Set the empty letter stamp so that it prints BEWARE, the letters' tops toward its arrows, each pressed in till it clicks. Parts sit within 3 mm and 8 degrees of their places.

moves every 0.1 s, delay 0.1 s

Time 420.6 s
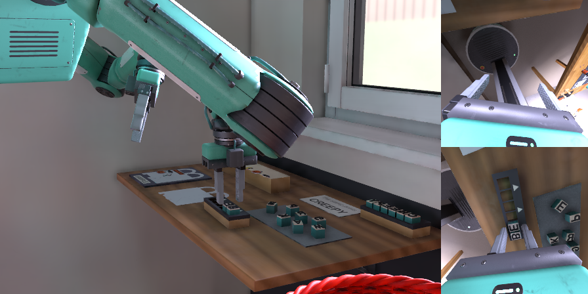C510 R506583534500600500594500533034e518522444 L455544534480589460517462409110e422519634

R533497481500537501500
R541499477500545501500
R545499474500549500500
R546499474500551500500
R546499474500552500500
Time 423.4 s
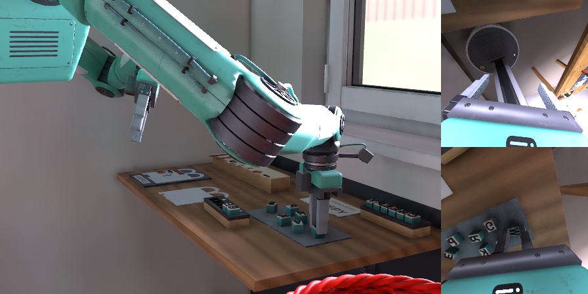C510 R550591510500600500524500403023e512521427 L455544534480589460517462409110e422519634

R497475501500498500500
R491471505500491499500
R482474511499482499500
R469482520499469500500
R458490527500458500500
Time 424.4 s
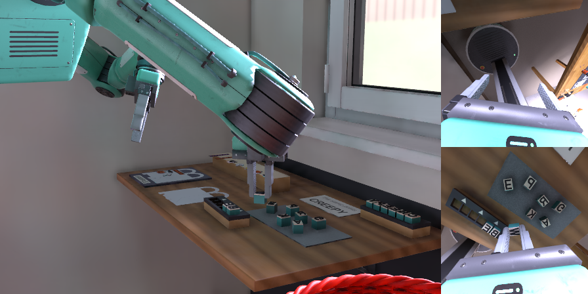C510 R519579530500600500598500478023e517520437 L455544534480589460517462409110e422519634

R459499525500459500500
R469501519500469500500
R479504513500479500500
R489510506500489500500
R496513502
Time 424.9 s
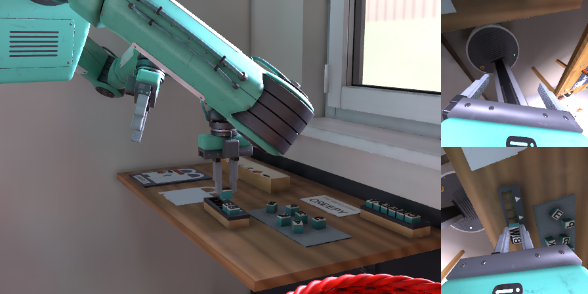C510 R502580541500600499593500537023e520522450 L455544534480589460517462409110e422519634

R499509500
hold
hold
R499499500
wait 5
R500501499
R500504499
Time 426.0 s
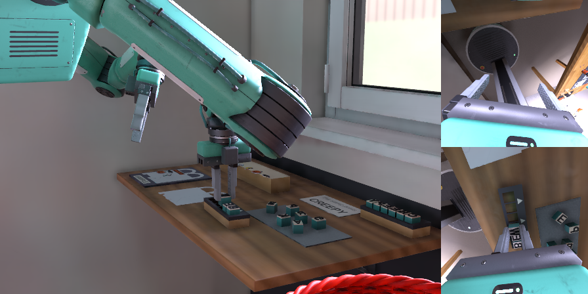C510 R502584541500600500592500538023e519523451 L455544534480589460517462409110e422519634

R499506499
R499506500
hold
hold
R499499500
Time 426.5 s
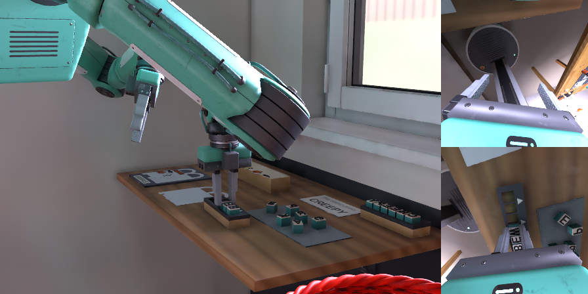C510 R502586541500600500592500538023e518524451 L455544534480589460517462409110e422519634

hold
R499500500
R499502500
R499504500
R499505500
R499507500
R499509500
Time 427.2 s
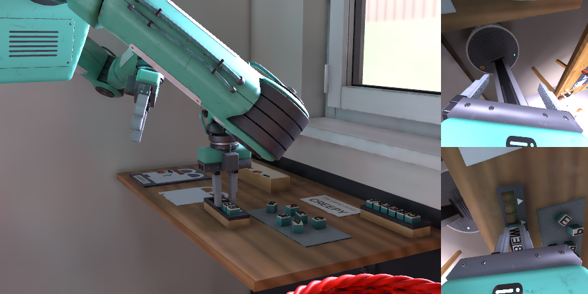C510 R502587541500600500592500538023e518524451 L455544533480589460517462409110e422519634

R499511500
R499513500
R499516500501500500500
R500500501500500500500
hold
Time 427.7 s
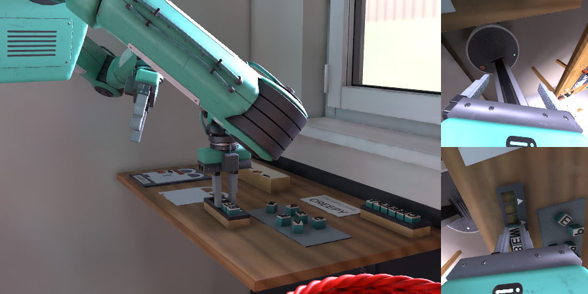C510 R502587541500600500593500538023e518524451 L454544533480589460517462409110e422519634

R499500500
hold
hold
hold
hold
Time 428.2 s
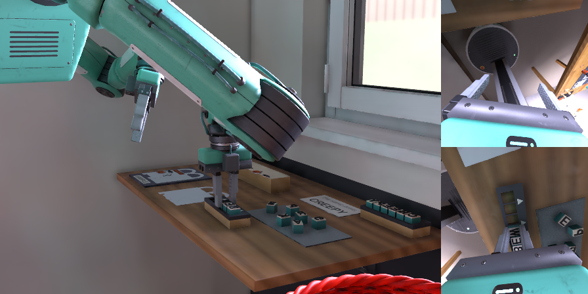C510 R503587541500600500593500538023e518524451 L455544534480589460517462409110e422519634

R498499499500500500511
hold
R499499500
hold
hold
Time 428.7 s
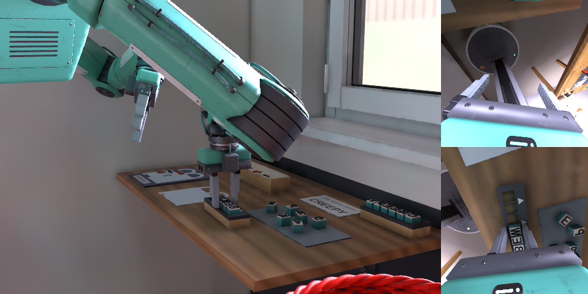C510 R502587541500600500593500538034e518524450 L455544534480589460517462409110e422519634

R499493500
R499486500
R504485497500506500500
R509489494500515500500
R517494488500527500500
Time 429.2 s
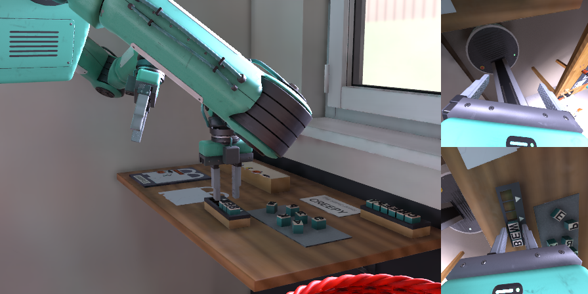C510 R504583540500600500595500532034e519523450 L455544534480589460517462409110e422519634

R524498484500537500500
R528499481501543501500
R530499480501546501500
R531499480500548500500
R531500480500548500500
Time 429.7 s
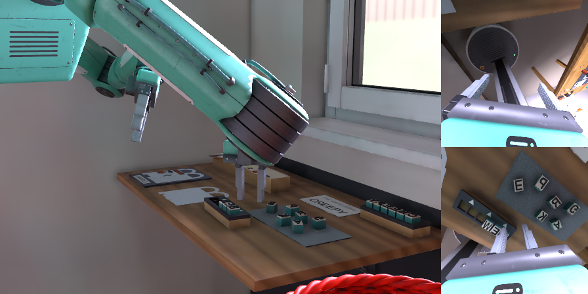C510 R518582531500600500591501459034e516523440 L455544534480589460517462409110e422519634

R531500480500548500500
R531499479500548500500
R528499481500544500500
R525500484500539500500
R519504488500531500500
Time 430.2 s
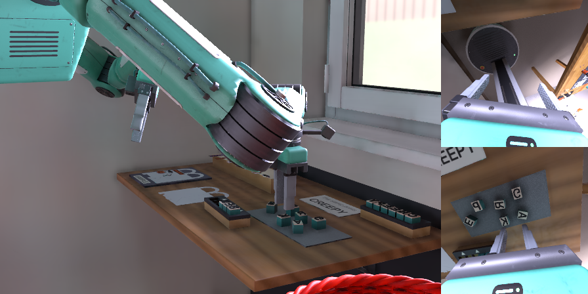C510 R535582521500600500528500404034e512523431 L455544534480589460517462409110e422519634

R513509491500521500500
R506508495500511500500
R502503499
hold
hold
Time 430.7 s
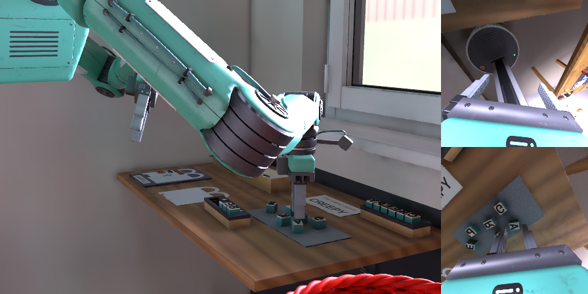C510 R540585517500600500501500400034e510525430 L455544534480589460517462409110e422519634

hold
R499508501
R499517501
R499515501
R499507501
hold
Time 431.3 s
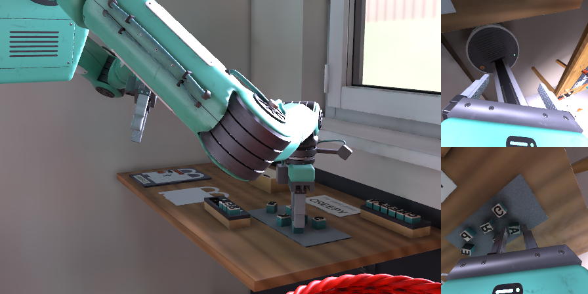C510 R540591517500600500502500400034e509526431 L455544534480589460517462409110e422519634

hold
R499499500500501500466
hold
hold
hold
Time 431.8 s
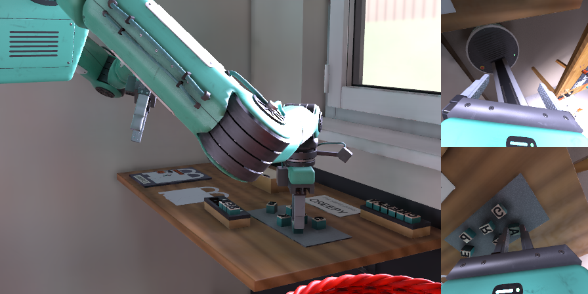C510 R540591518500600500501500400023e509527431 L455544534480589460517462409110e422519634

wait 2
R499487500
R498475501500498499500
R493471504500492499500
R486474508499483500500
R478482515499471500500
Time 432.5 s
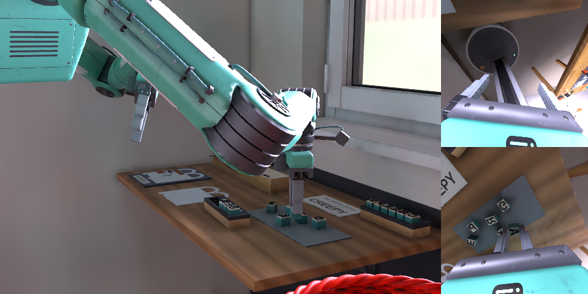C510 R538582519500600500509500400023e511524430 L455544533480589460517462409110e422519634

R471491521500462500500
R467496524500456500500
R466498525500453499500
R465499525500452499500
R465499525500452500500
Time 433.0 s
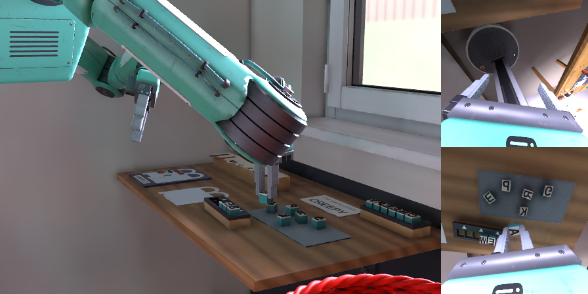C510 R523579530501600500576500435023e515523437 L455544534480589460517462409110e422519634

R465499526499452500500
R466499525500453499500
R468499523500457500500
R471499519500462500500
R478501515500471500500
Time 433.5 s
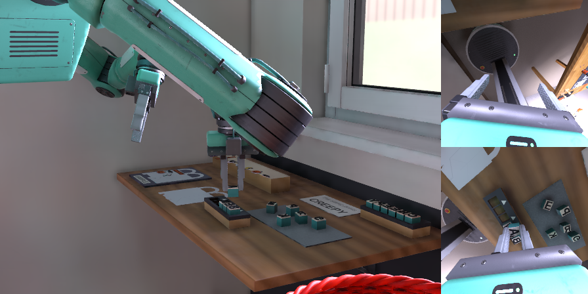C510 R505579543500600500599500514023e519523451 L455544534480589460517462409110e422519634

R486503510500481500500
R493509505500490500500
R497513501
R498510499
hold
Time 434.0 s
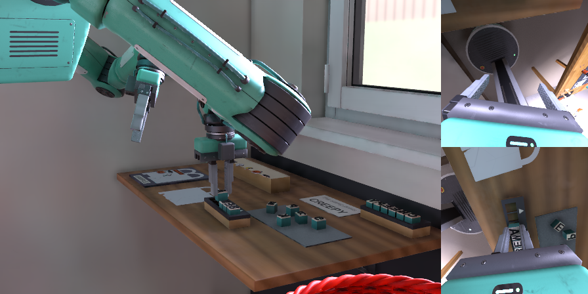C510 R500583547500600500592500538023e520523457 L455544534480589460517462409110e422519634

hold
R500499500
hold
hold
R499499500
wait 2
R499501500
R499503499
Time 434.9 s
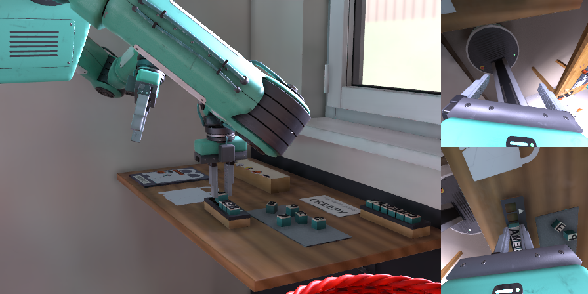C510 R500584547500600500592500538023e519524457 L455544534480589460517462409110e422519634

R499505499
R499506500
hold
R499501500
hold
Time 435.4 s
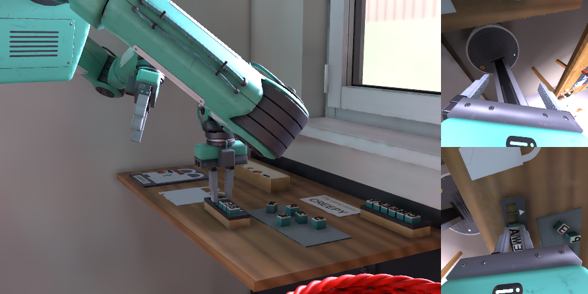C510 R500586547500600500592500538023e519525457 L455544534480589460517462409110e422519634

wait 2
R499501500
R499503500
R499505500
R499507500
R499509500
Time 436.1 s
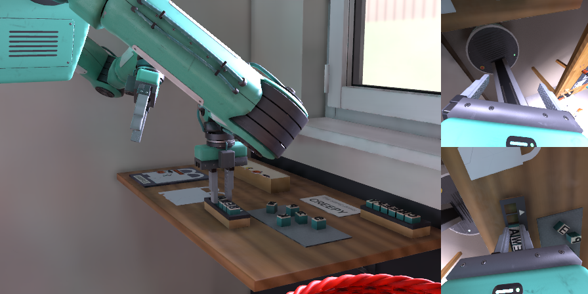C510 R500587547500600500592500538023e519525457 L454544533480589460517462409110e422519634

R499511500
R499513500
R499515500
R500500500500500500500
R499500500
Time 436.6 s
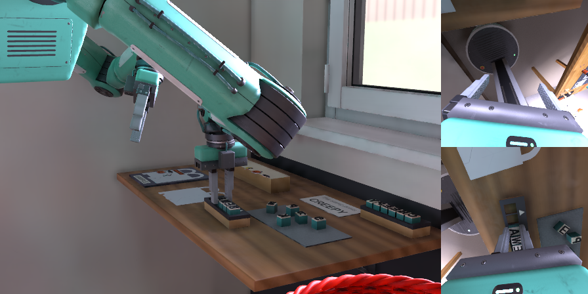C510 R500587547500600500592500538023e518525457 L454544533480589460517462409110e422519634

hold
hold
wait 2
R499499500500500500500
hold
hold
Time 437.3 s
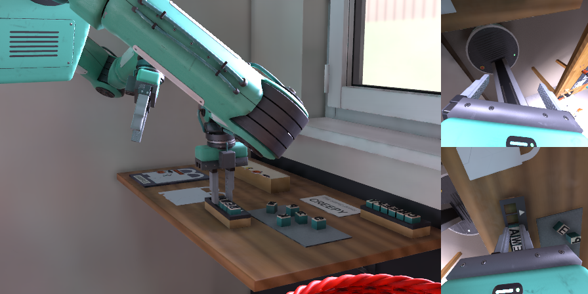C510 R501587547500600500592500538023e519525457 L455544534480589460517462409110e422519634

hold
R499499500500500500511
hold
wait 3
R498495499
R498488499
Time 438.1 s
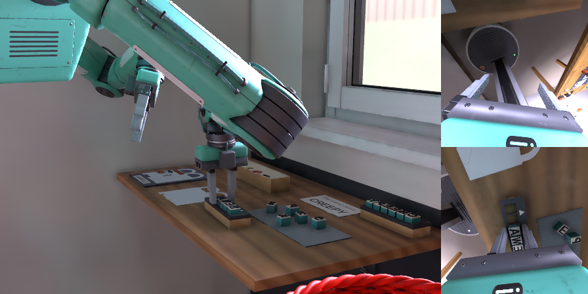C510 R501587547500600500592500538034e519525457 L455544534480589460517462409110e422519634

R504486498500495500500
R512489495500487500500
R523494491500477500500
R533497489500467499500
R540499486499460499500
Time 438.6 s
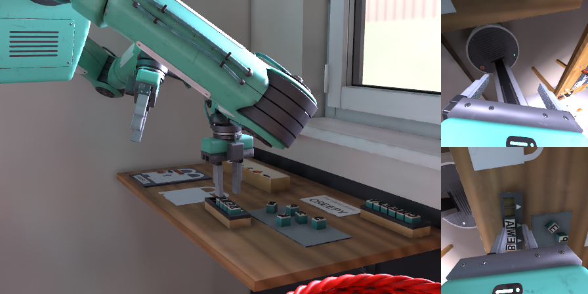C510 R506582545500600500584500555034e522519454 L455544534480589459517462409110e422519634

R543499485499457500500
R544499485500456500500
R544499485500456499500
R541499486500459499500
R536499488500463499500
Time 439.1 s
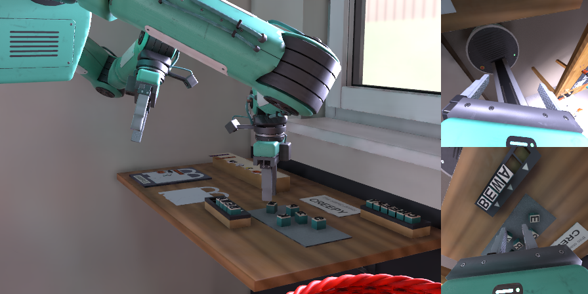C510 R530582537500600500521500598034e529506447 L455544534480589460517462409110e422519634

R528503490499471499500
R519509493499479499500
R510508497500488500500
R503503499
hold
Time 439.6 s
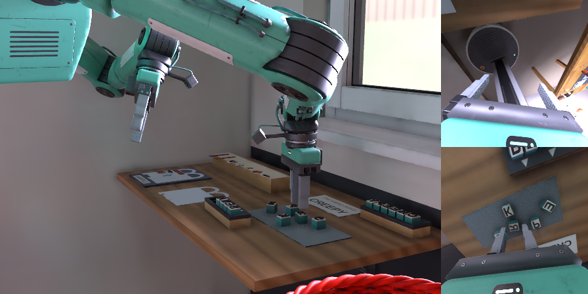C510 R544585532500600500474500596034e530502445 L455544534480589460517462409110e422519634

hold
hold
hold
R499509501
R500518501
R499516501
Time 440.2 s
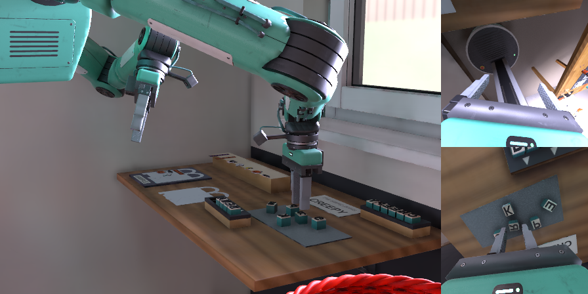C510 R544587532500600500473500596034e530502445 L455544534480589460517462409110e422519634

R499507501
R499502500
hold
hold
R499499500500500500466
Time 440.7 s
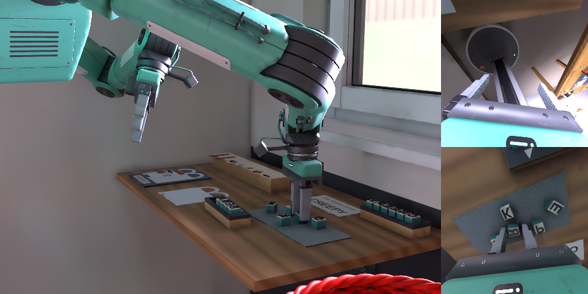C510 R544592532500600500473500596034e529504447 L455544534480589460517462409110e422519634

hold
hold
hold
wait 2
R499487500
R497476501500501499500
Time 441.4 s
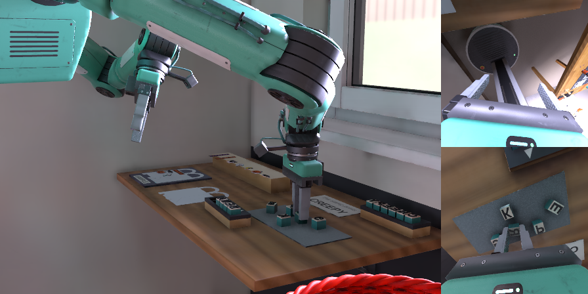C510 R544592532500600500473500596023e529504447 L455544534480589460517462409110e422519634

R490472504500507500500
R481475507500516500500
R471482512500526500500
R461490517500535500500
R454496520500541501500
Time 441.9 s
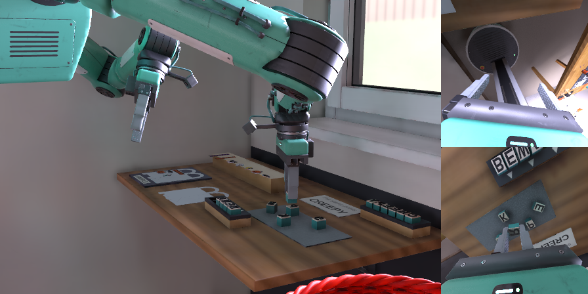C510 R537580535500600500496500600023e530502446 L455544534480589460517462409110e422519634

R451499521500543501500
R451499521500544501500
R452499520501544500500
R456500519501540500500
R462500517500535501500
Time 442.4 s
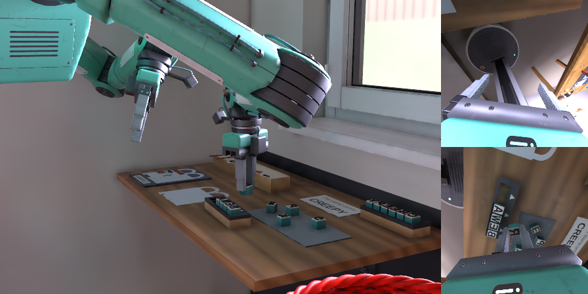C510 R512579546500600500568500573023e526514456 L455544534480589460517462409110e422519634

R471501513500527501500
R481504508500518500500
R490510503500509500500
R497513501
R499510500
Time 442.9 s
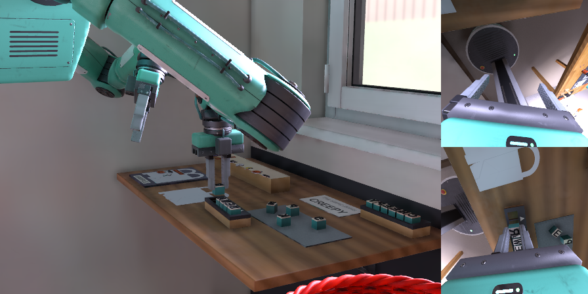C510 R499582552500600500592500538023e520523463 L455544534480589460517462409110e422519634

hold
hold
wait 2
R499499500500501500500
hold
hold
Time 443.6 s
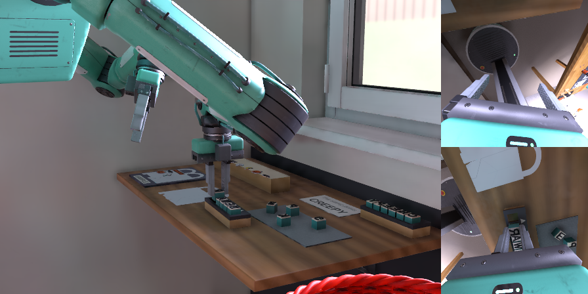C510 R498584552500600500593500538023e519524463 L455544534480589460517462409110e422519634

R500500499
R500502499
R500505499
R499506500
R499504500
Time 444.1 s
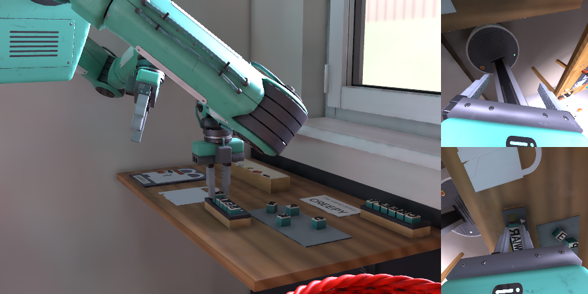C510 R499586552500600500593500537023e519525463 L455544534480589460517462409110e422519634

hold
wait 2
R499500500
R499502500
R499504500
R499506500
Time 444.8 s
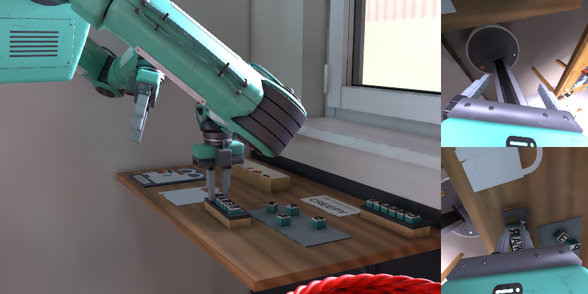C510 R499587552500600500593500537023e519525463 L455544534480589460517462409110e422519634

R499508500
R499510500
R499512500
R499514500
R499517500
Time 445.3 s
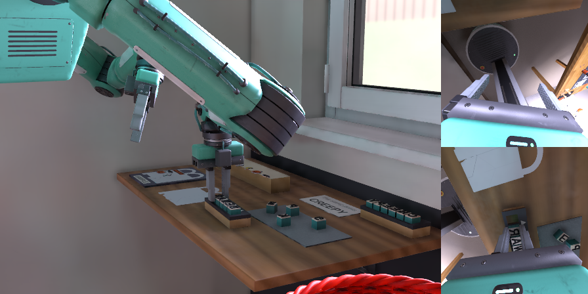C510 R499588552500600499593500537023e519525463 L454544533480589460517462409110e422519634

R500500500500500500500
hold
hold
hold
hold
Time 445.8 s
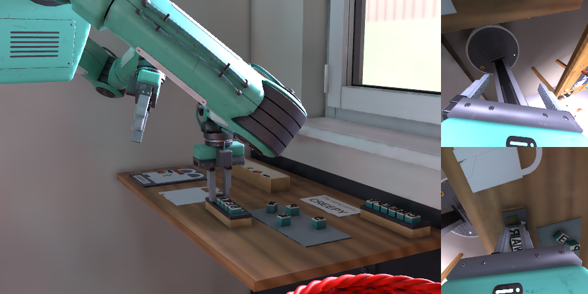C510 R499588553500600500593500537023e519525463 L455544534480589459517462409110e422519634

hold
hold
R498499499500500500511
hold
hold
hold
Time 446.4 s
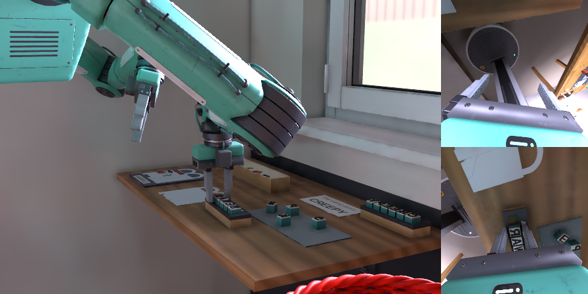C510 R499588552500600500593500537034e519525463 L455544534480589460517462409110e422519634

R499497500
R499490500
R501484500500502500500
R504485500500509500500
R508491499500519500500
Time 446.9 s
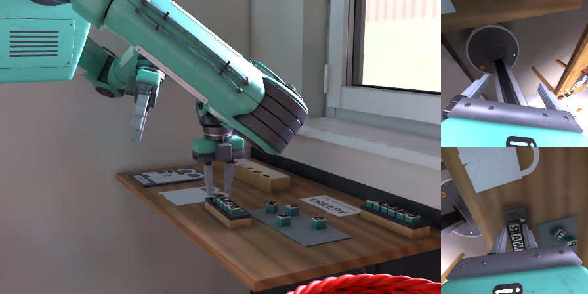C510 R499583552500600500594500535034e519524463 L455544534480589460517462409110e422519634

R513496498500531500500
R518498499500541500500
R521499499500546500500
R521499499501548500500
R521500498501549500500
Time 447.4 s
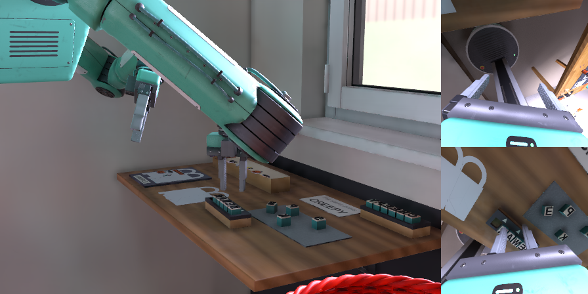C510 R508582552500600500595500468034e517527461 L455544534480589460517462409110e422519634

R521499498500549500500
R522499499500548501500
R521499499500548501500
R521500499500549500500
R521499498500547499500e487513506
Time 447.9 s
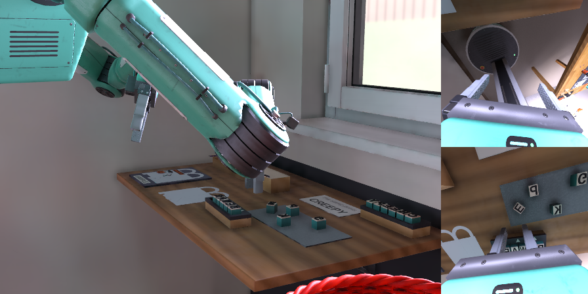C510 R520582551499600500533500405034e512533460 L455544534480589460517462409110e422519634

R519499498500543500500e494506505
R515501499500537500500e501498503
R512506500500527500500e501499503
R507510500500517500500
R502507500500508499500
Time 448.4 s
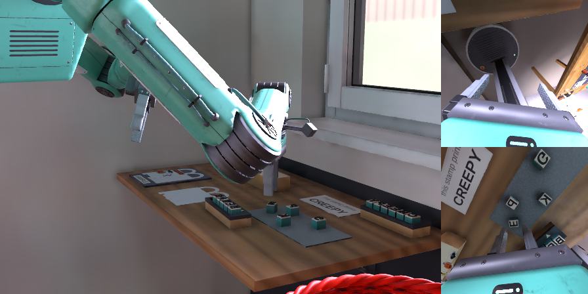C510 R529584551499600500467500406034e509535461 L455544534480589460517462409110e422519634

R500501500
hold
hold
R499509500500500500500
R500518501
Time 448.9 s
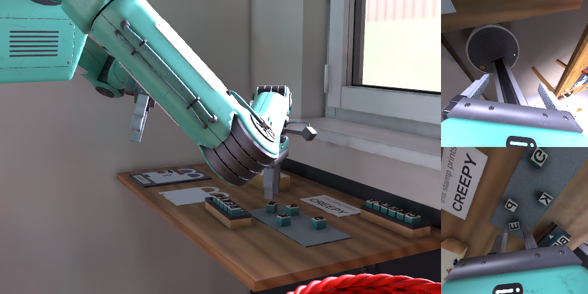C510 R530585551501600500463500407034e508536461 L455544534480589460517462409110e422519634

R499516501
R499508500
hold
hold
R499499500500500500466
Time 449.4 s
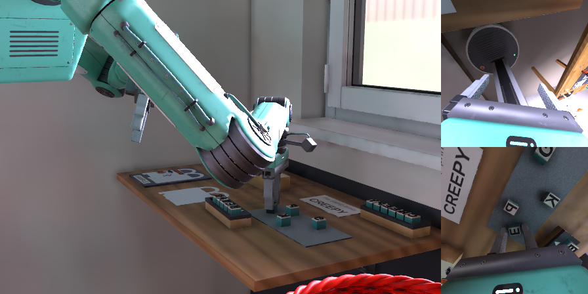C510 R530591551500600500463500407034e507538462 L455544534480589460517462409110e422519634

hold
hold
hold
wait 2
R499487499
R499475499500499500500
